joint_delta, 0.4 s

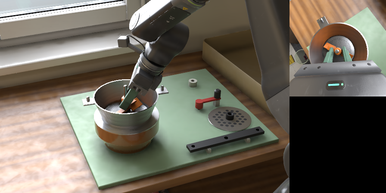R joints 7 42 89 38 32 109, 598 -46 919, 41 29 -87, 58 -82 0, 29. Torso joints 476. Camera -139 662 1571, 58 -62 -53, -73 -68 -1

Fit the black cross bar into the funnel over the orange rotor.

R505466505478525524517
